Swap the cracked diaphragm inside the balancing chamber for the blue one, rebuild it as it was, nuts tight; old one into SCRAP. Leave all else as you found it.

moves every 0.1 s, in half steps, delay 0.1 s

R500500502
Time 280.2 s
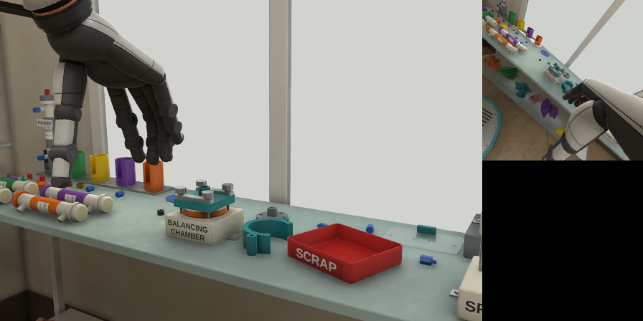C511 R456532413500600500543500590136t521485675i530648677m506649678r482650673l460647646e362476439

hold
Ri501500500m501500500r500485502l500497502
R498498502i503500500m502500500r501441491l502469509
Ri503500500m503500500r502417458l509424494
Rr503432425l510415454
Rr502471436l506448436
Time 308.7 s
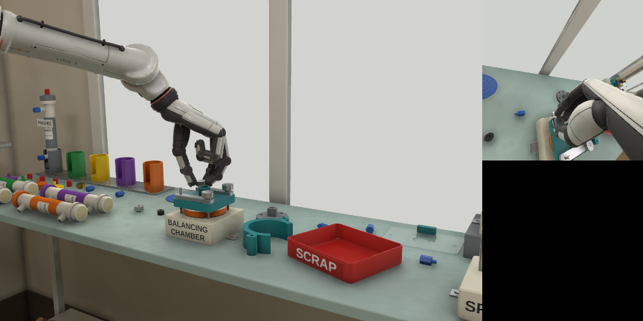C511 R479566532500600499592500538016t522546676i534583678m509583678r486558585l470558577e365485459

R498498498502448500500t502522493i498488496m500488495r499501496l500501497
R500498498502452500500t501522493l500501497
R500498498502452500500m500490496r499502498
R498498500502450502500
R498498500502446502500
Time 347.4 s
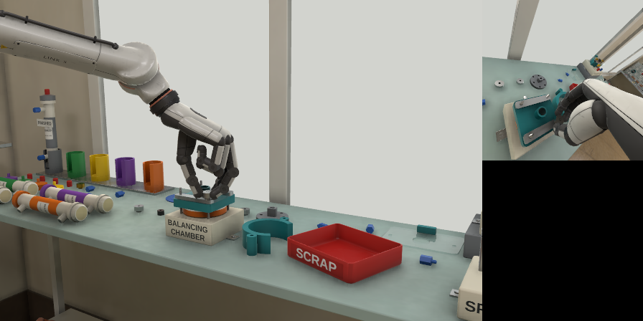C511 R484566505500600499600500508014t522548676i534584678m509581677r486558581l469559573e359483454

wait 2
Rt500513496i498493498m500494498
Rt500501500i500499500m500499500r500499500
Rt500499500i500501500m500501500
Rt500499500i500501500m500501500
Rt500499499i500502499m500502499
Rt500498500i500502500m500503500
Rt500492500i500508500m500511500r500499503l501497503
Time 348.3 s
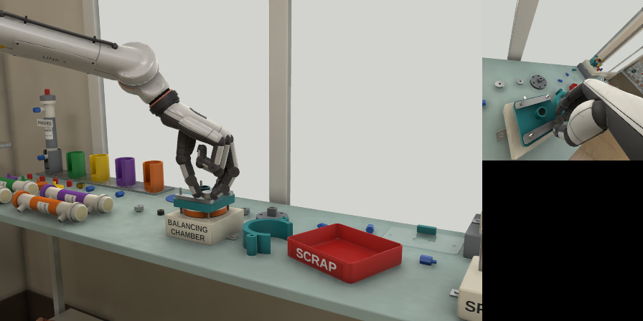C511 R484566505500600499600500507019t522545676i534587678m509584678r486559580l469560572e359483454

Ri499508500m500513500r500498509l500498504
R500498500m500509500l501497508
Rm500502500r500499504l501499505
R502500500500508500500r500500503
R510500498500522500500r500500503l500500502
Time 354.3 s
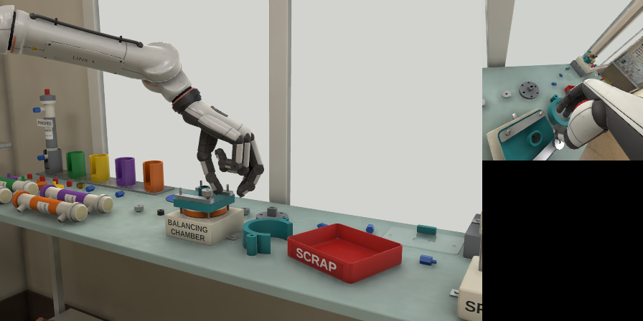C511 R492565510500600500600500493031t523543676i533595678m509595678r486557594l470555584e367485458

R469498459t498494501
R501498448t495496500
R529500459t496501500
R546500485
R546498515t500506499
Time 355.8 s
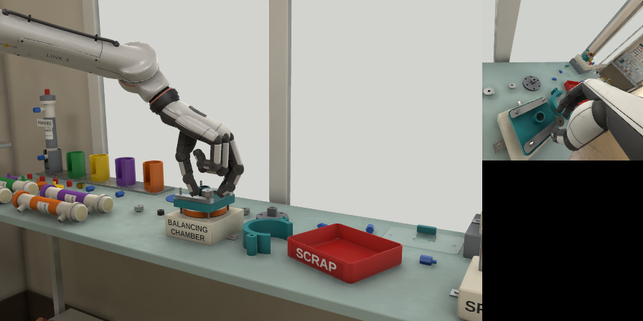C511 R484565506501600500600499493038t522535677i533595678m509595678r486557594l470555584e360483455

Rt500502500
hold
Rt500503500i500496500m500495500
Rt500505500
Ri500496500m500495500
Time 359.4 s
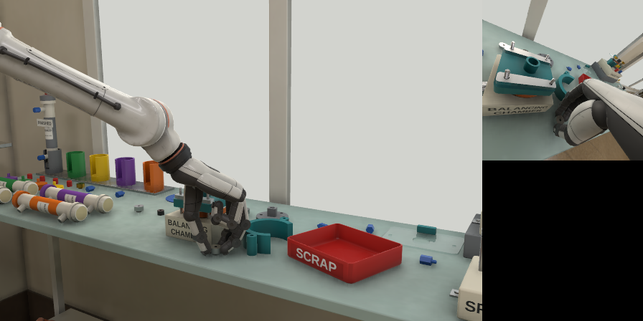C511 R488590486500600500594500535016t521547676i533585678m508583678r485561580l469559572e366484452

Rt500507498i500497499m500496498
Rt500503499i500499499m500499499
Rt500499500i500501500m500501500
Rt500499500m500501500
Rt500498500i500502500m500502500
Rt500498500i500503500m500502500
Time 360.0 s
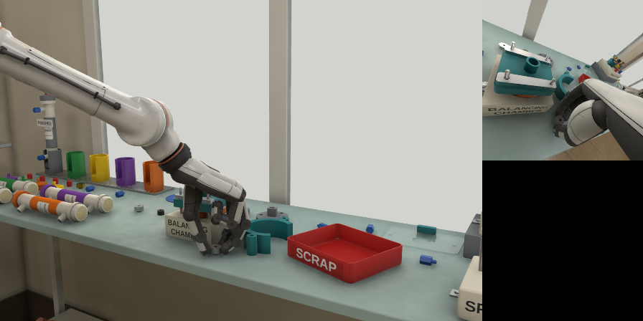C511 R488590486500600500594500535018t521546677i534587678m509584678r485561580l469559572e366484452

Rt500495500i500506500m500507500r500499501l500499501
Rt500493500i500507500m500509500r500499502l501497504
Rr500497509l501498504
Rr500500507l501498508
R500494500m500502500r500499504
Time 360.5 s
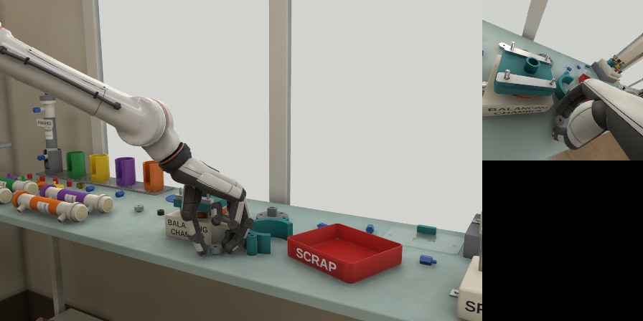C511 R488590486500600500594500535035t521538677i534595677m509594678r486558586l469557577e366484452

R500462500500508498500r500500503l500500503
R498426500500518498500r500500503l501500503
R496410502500528500500r500500503
R498412504500534502500r500500503
R498420508500536502500l500500501
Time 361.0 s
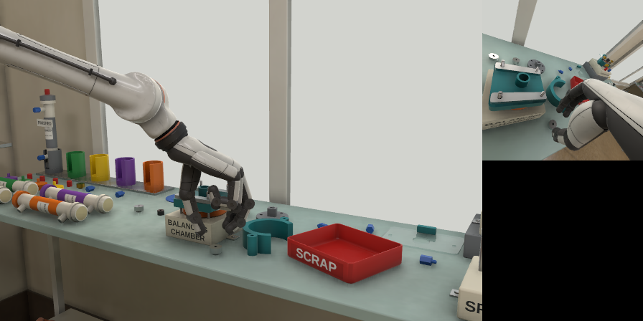C511 R488575486500600500598500520036t521538677i534595677m509596678r486558591l470556583e359483451

R496428516498538500500r500499502
R493442530498538500500
R491454542498538500500
R488468556498538502500
R484482566498538502500
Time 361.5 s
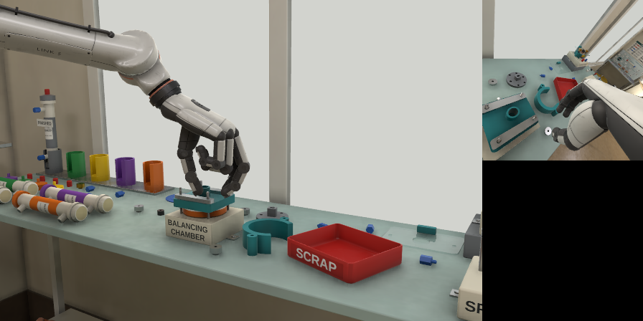C511 R487560492501600500599499488036t521538677i534595677m509596678r486557594l469556584e357483452

R482492576500538502500
R482498582500536500500
R482502586500538502500
R482504582500536502500
R486504556500522502500
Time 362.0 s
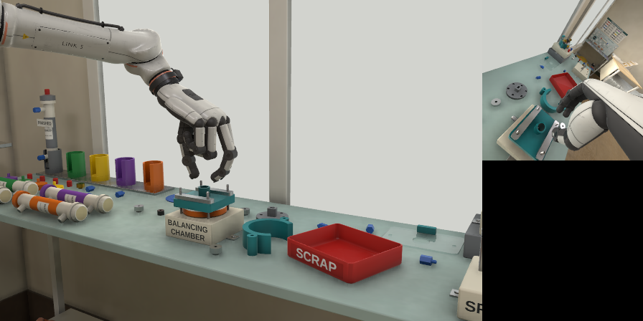C511 R483557512501600500588499453036t521538677i534595677m509596678r486557594l469556584e367485462

R493502524500508502500
hold
R498500498
R498500498
R498512498
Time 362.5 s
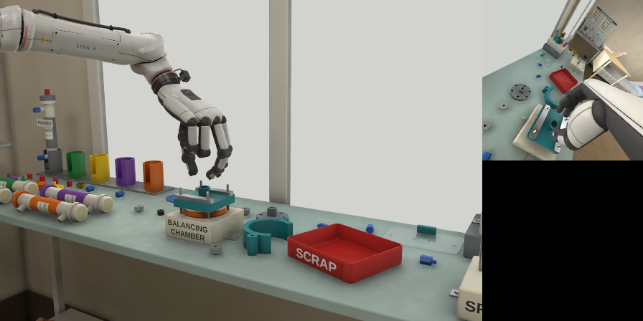C511 R481557519500600500583500444036t521538677i534595677m509596678r486557594l469556584e371487467

R498528498
R498534498
R498530498
R498526498
R500524498
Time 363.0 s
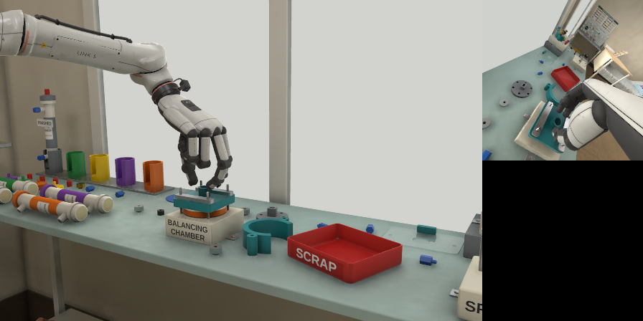C511 R481564519500600500583500444036t521538677i534595677m509596678r486557594l469556584e371487467

R498516498
hold
hold
hold
R500498500t501502500m500499500
Rt501505500i500497500m500496500
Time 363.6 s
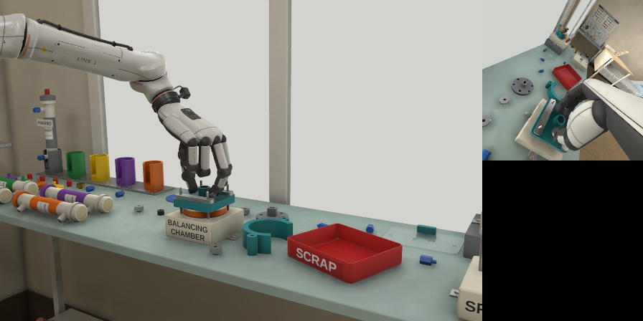C511 R481568519500600500583500444036t521538677i534595677m509595678r486557594l469556584e371488467

hold
Rt500504500i500497500m500496500
Rt500504500i500497500m500496500
Ri500497500m500496500
Rt500499500i500497500m500496500
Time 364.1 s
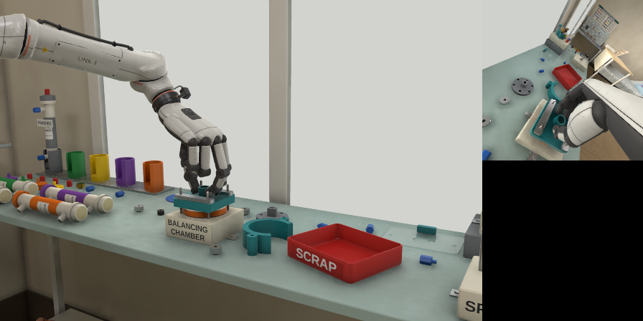C511 R481568519500600500583500444024t522544677i534590678m509589678r486557594l469556584e372488468

Ri500497500m500496500
Ri500497500m500496500
Ri500497500m500496500
Ri500496500m501500500
Rm500501500
Rt500504499i499500500m500498499
Rt501514496i499496498m500493497r500500497l501500498
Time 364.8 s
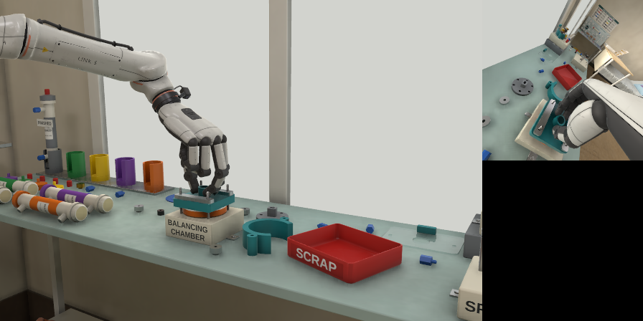C511 R481568519500600500583500444021t522543677i534586678m509585678r486557594l469556584e372488468

R498496500t501515496i499494498m500492497r500500496l501501496
R498480500t501515496i499493498r500500496
R500458498t501515496m499492497r500500496l501501496
R500446498t501517495i498491497m499490496r500500496l501501497
R498442498t502520494i498490496r500501496l501501497
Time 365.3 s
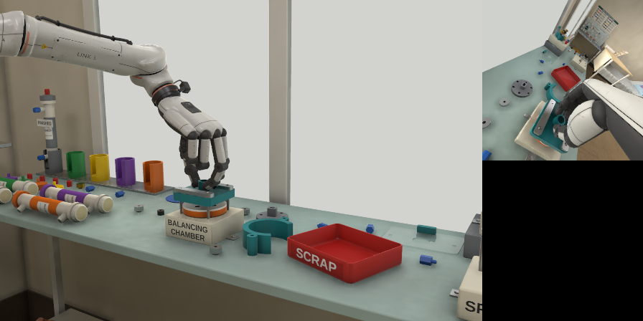C511 R481563519500600500583500444018t522545676i534585678m509583678r486557588l470557579e371487467

R498444498t502522493i498489496m500489495r500501496l500501497
R496448500r500501496l500501497
R478460507r500501496l500501497
R454474517l500501497
R439486522r499502498
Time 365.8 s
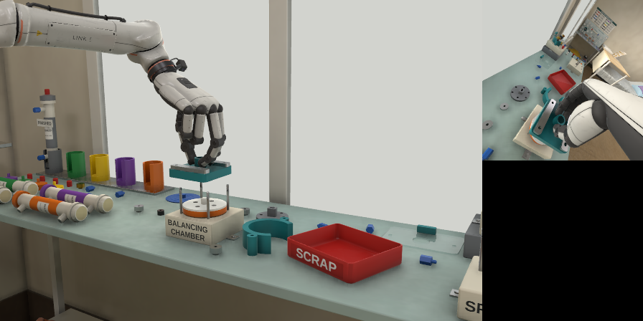C511 R476550521500600500583500444017t522546676i534585677m509583677r486558581l469559574e368486466

R433492524
R435496522
R435498522r500502499
R435498524
R435498524
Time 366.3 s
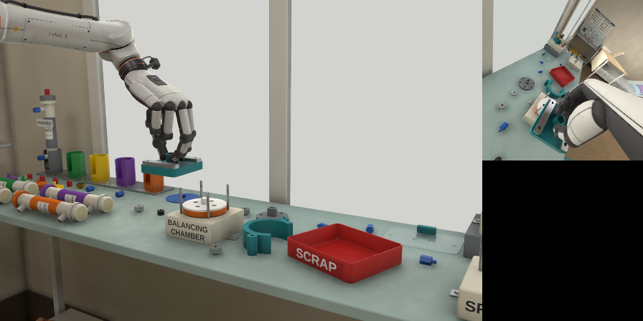C511 R459550527501600500583499444017t522546676i534585677m509583677r486561580l469559572e361484463

R437498522
R437498522
R437508522
R443520520
R460540515
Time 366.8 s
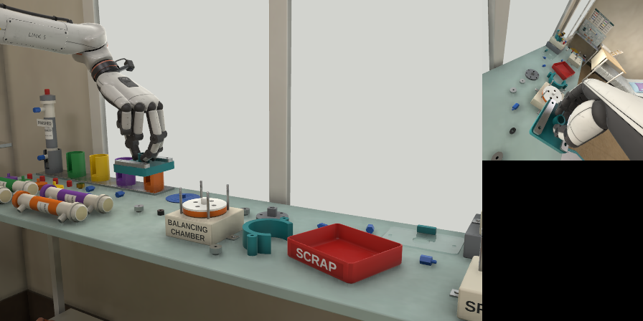C511 R442552534501600500583499444017t522546676i534585677m509583677r486561580l469559572e356484460

R478556507
R492564502
R498566498
R500564498
R500564498
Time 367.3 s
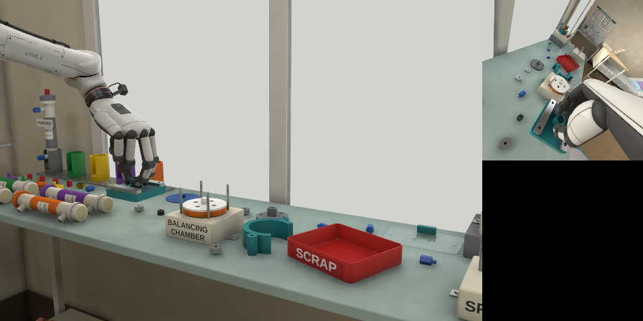C511 R439570535500600500583500444017t522546676i534585677m509583677r486561580l469559572e357484462

R500564498
R500562498
R498550498
R498530498
R498512498
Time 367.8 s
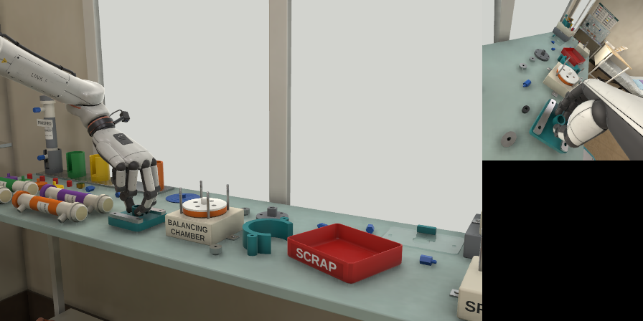C511 R439585535500600500583500444017t522546676i534585677m509583677r486561580l469559572e359485466

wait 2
R500502498t501518495i499492498m499491497
Rt500507498i499497499m500497499
R500500498t500499500i500501500m500501500
Rt500499500i500501500m500501500
Rt500499500i500502500m500502500
Rt500498500i500502500m500502500
R500500500t500495500i500505500m500507500r500499501l500499501
Rt500488500i500511500m500515500r500497504l501497504
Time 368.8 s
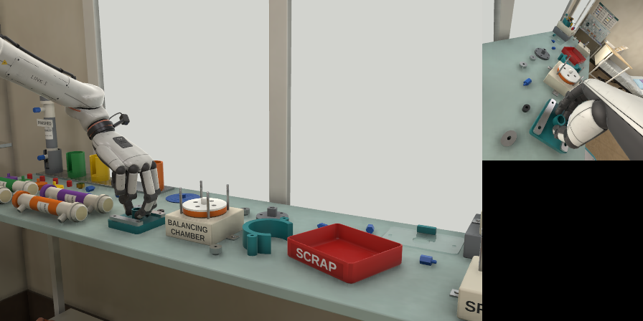C511 R439585535500600500583500444023t522542676i534588678m509586678r486561580l469559572e359485466

Rt500485500i500516500m500518500r500495506l501497508
Rt500483500i500518500m500518500r500498509l500499506
Rt500483500i500518500m500517500l500499503
Rt500483500i500517500m500517500r500501505l501500502
Rt500483500i500517500m500517500r500500503l501500502
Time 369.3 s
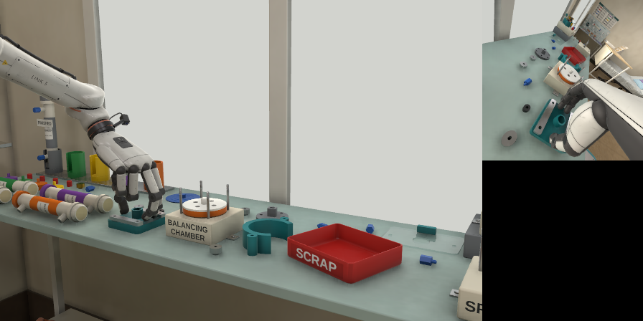C511 R439585535500600500583500444074t521518676i534613678m509613678r486557590l469556580e359485466

Rt500483500i500517500m500517500r500500503l501500502
Ri500512500m500512500l500500503
Rm500507500
Rl500500502
hold
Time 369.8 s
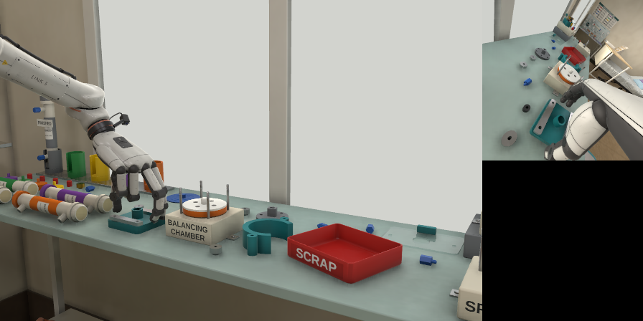C511 R439585535500600500583500444114t521498676i534634678m509634678r486557593l469556584e359485466

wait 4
R500494498
R500460498
R500422498500504500500
R508402496500508502500
R520406493500512502500
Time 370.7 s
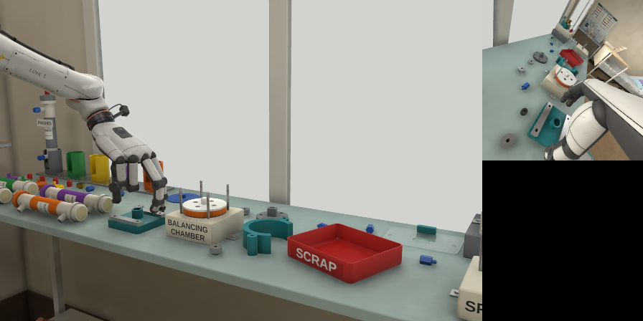C511 R439574535500600500582500443114t521498676i534634678m509634678r486557594l469556585e358484463

R545424481498514500500
R567444472498514500500
R583472466500514502500
R593490463500514500500
R595500463500512498500
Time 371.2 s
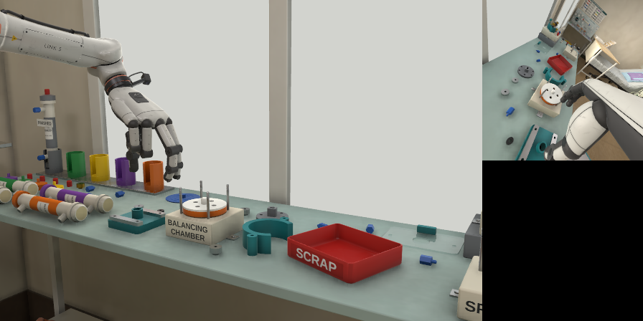C511 R456559529499600500574501432114t521498676i534634678m509634678r486557594l469556585e365486467

R593500463500510498500
R593498463500512498500
R589500465498512498500
R559500476
hold
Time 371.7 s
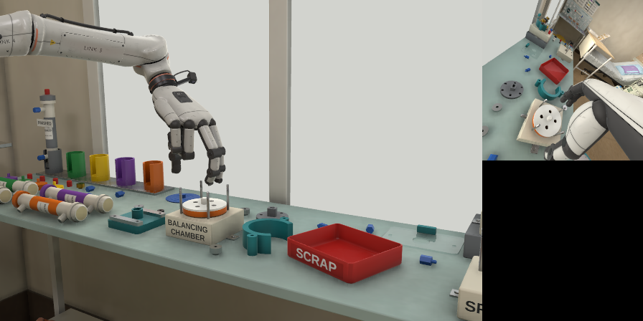C511 R480559519498600500566501425114t521498676i534634678m509634678r486557594l469556585e377491473

R500496498500500496500
R498498500
R498502500
R498518500
R498536500
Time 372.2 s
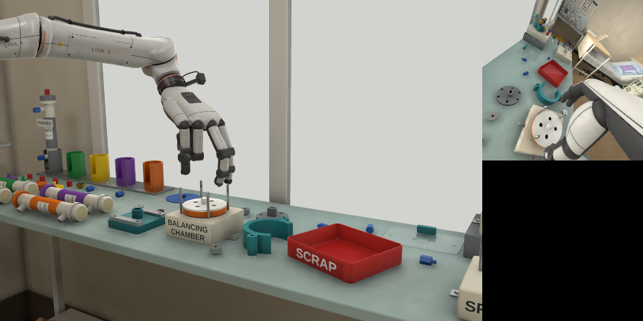C511 R481560519500600500566500425114t521498676i534634678m509634678r486557594l469556585e377491473

R500546502
R500548502
R500544500
R498538500
R498534498502500498500
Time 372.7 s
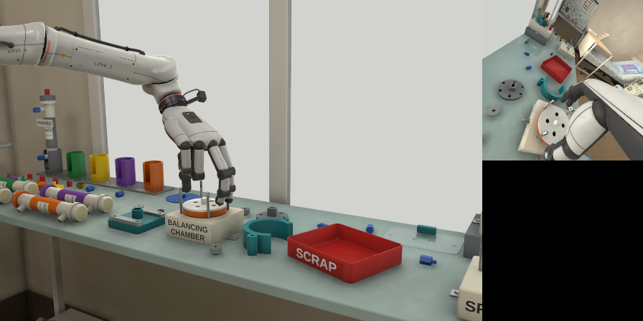C511 R481572519500600500566500425114t521498676i534634678m509634678r486557594l469556585e378491474

R498532498
R500518498
hold
R498500500
hold
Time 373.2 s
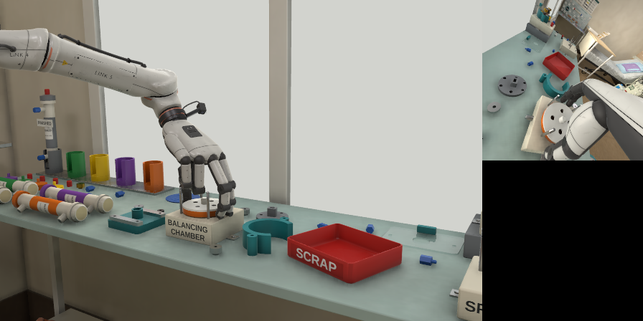C511 R481577519501600500566500425114t521498676i534634678m509634678r486557594l469556585e378492474

Rt500504500i500497500m500497500
Rt500506500i500494500m500495500
Rt500506500i500494500m500494500
Rt500506500i500494500m500494500
Rt500506500i500494500m500495500
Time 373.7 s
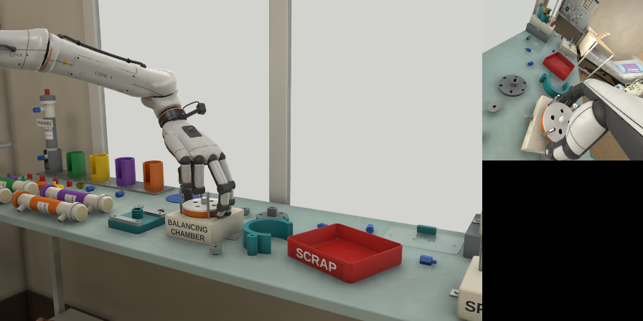C511 R481578519501600500566499425103t522504676i534628678m509630677r486557594l469556585e378492474

Rt500506500i500494500m500495500
Rt500506500i500499500m500495500
Rt500500501m500495500
Rt500499500m500495500
Rt500505500i499496500m500499500l501500499
Rt500512500i499494501m500498501r500500496l501500497
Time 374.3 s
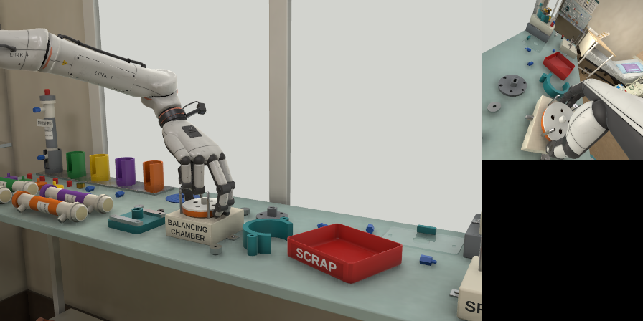C511 R481578519500600500566500425096t521507677i534624678m509624677r486557594l469556585e378492474

Rt500516500i499493500m500496500l501501496
R498496498m500495500r500500496l501501496
R500478498i500492500r500500496l501501496
R500454498t501513500r500500496
R500438498r500501496l500501497
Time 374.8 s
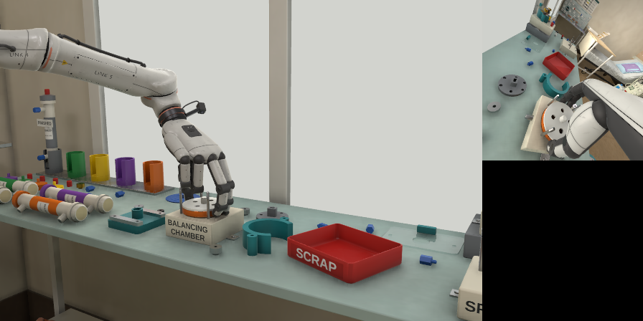C511 R481576519500600500566500425092t521510677i534623678m509624678r486557588l470557579e378491474

R498440498r499501496l500501497
R498440500
R494442502i499493500r499501496l500501497
R466450511500496500500
R431466522500490500500l500501497
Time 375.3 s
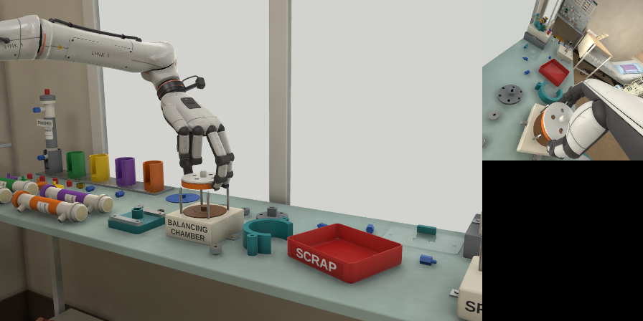C511 R481560519501600500566500425092t521510677i534623678m509624678r486558583l469559575e376490473

R411482531500488500500r500502498
R405494533500488500500
R403498535500488502500
R403500535500490502500
R403508535500488502500
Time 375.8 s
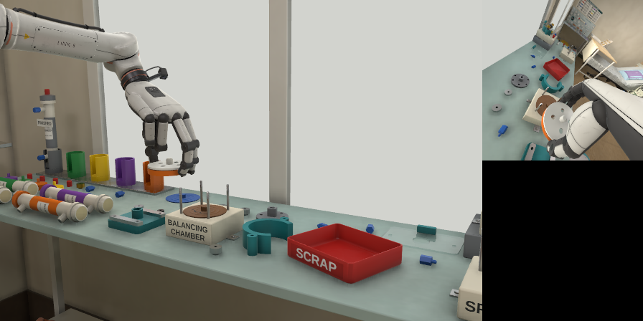C511 R456556529501600500574499433092t521510677i534623678m509624678r486560579l469560572e362485465

R411522531500488502500
R437552522500488502500
R468578511500488504500
R490562504500492504500
hold
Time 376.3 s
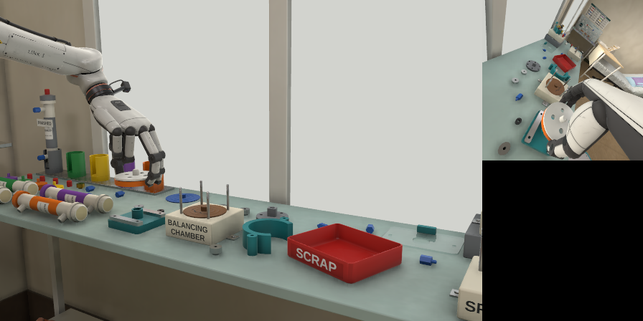C511 R439568535501600499581499441092t521510677i534623678m509624678r486560579l469560572e357484463

R500500498
hold
hold
hold
R500518498
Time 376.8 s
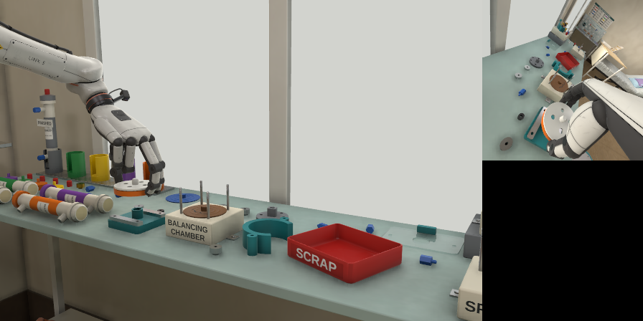C511 R439569535500600500581500442092t521510677i534623678m509624678r486560579l469560572e357484463

R502538498
R502548498
R500540498
R498532498
R500524498t502513500r500501500
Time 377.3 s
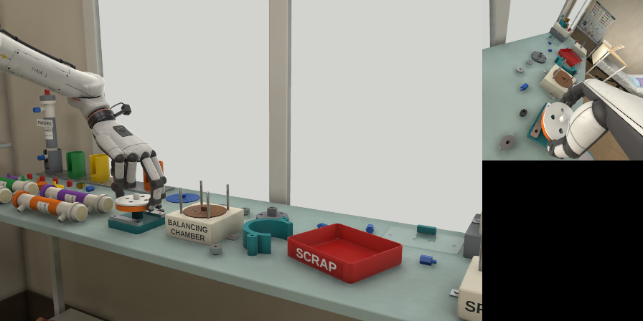C511 R439580535500600500581500442092t521510677i534623678m509624678r486560579l469560572e359485465

R500520498
R500518498
R500510500
hold
hold
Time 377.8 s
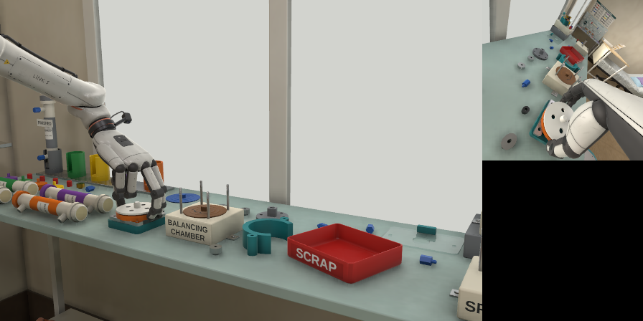C511 R440584535500600500581500442092t522510677i534623678m509624678r486561580l469560572e359485466

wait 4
R500500498
hold
hold
Rt500507500i500496500m500498500
Rt500499500i500499500m500499500
Ri500501500m500501500
Rt500499500i500502500m500502500
Rt500499500i500503500m500503500
Rt500498500i500503500m500503500
Rt500492500i500508500m500508500r500500504l501498505
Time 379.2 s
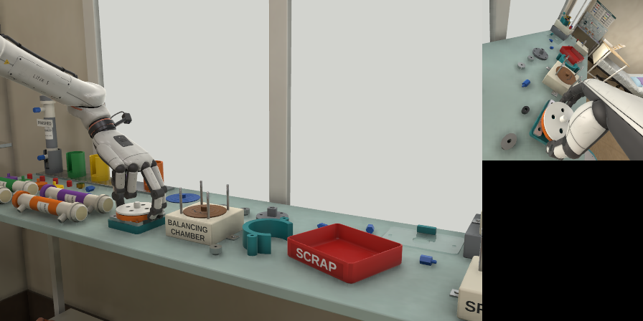C511 R440584535500600500581500442098t522508677i534627678m509627678r486561580l469560572e359485466

Rt500491500r500499506l500498504
Rr500497510l501497508
Rl500499505
R500488498r499501504l500500504
R500472498r500500503l500500502
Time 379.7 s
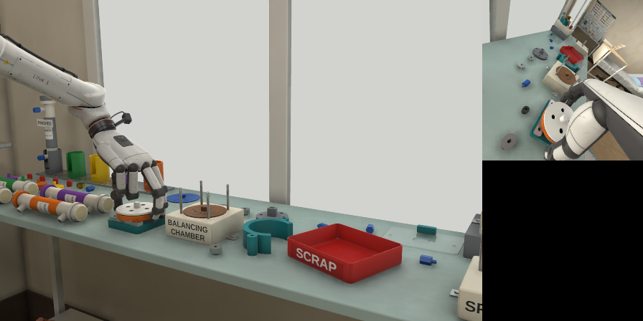C511 R440584535500600500581500442114t522498677i534633678m509634678r486558590l469557581e359485466

R500456498l501500502
R500446500r500498503l501500502
R500442500l501500502
R498440500
R498452498l500499501
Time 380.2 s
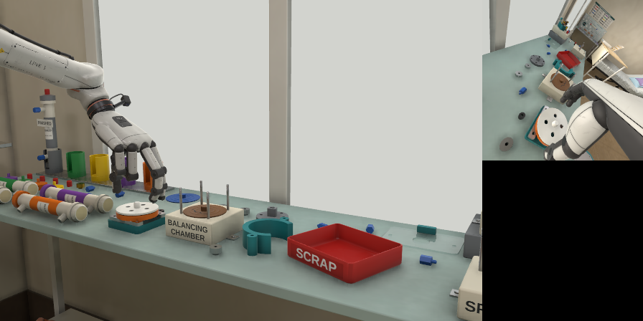C511 R440570535500600500581500442114t522498677i534633678m509634678r486557594l470556584e357484463

R500478498
hold
hold
hold
Ri499501500m500499500
Rt499497500i496505500m499483498
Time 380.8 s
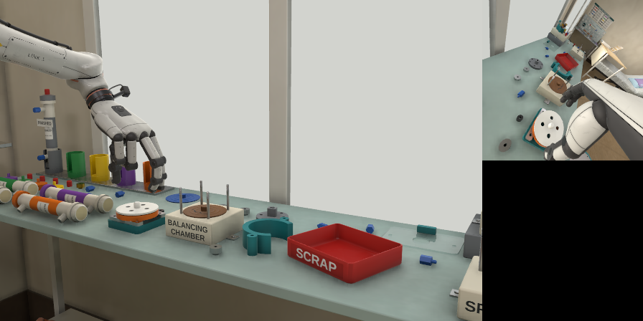C511 R440567535500600500581500442114t522498677i534634678m509634678r486557594l469556584e357484462

Rt499492500i492510500m498446474
Rt500488499i491512499m499437448
Rt501490498i492508498m501453441
Rm502482462
hold
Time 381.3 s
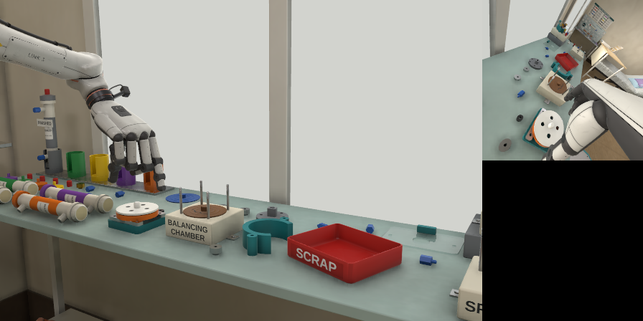C511 R440567535500600500581500442098t522485675i522648676m508562615r486557594l469556584e357484463

Rt500499500m500499492
Rm500501494
R500498498500498500500t500505501i500495501
R506480498496484498500t500513502i500487502
R514458496488464496500t500516501i500483501
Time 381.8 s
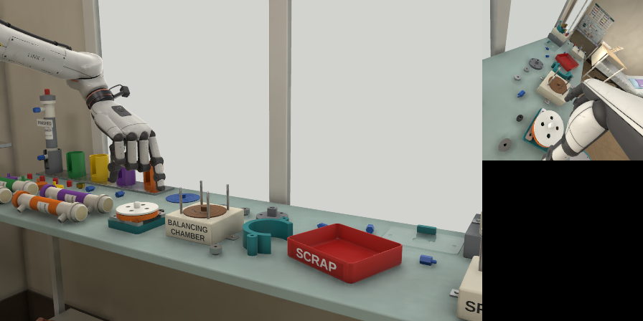C511 R440567535500600499583499444094t522488676i522644677m509562606r486557594l469556584e357484462

R524454491484452496500t500513500i500486500
R534470487482448495500t500511500i500488500
R542482483482448493500t499512500i499487500
R549490481484448494500t500514500i500486500
R555494480484448494500t500511500i500487493
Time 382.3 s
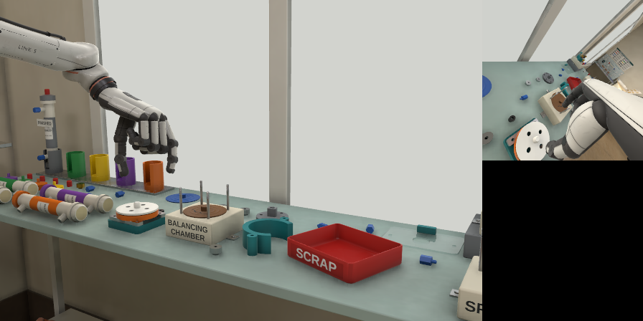C511 R451558531509598484599490492056t521512677i521617678m509562606r486557594l469556584e353483454

R559498478484450494500t501509498i501488485
R561500476486450494500t500508492i502488480
R563502474486448494500t500510484i502490487
R561500474484448492500i502490494
R559502474484448492500t500504490
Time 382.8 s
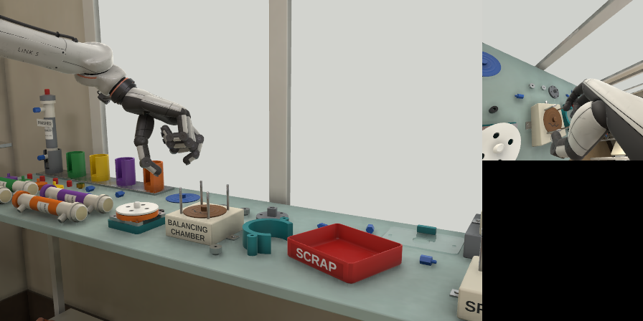C511 R468558524523594475590489541030t522529662i524597657m509562606r486557594l469556584e351483451

R551504477486450494500t501507492i500495499
R545504481488454494500t502511494i500497500
R538508483488456494500t502510497
R532518483488460496500t500497502i500499500m500500499l501500500
R530526485490464496500t500499499i501496499m500500497r500500498l501500499
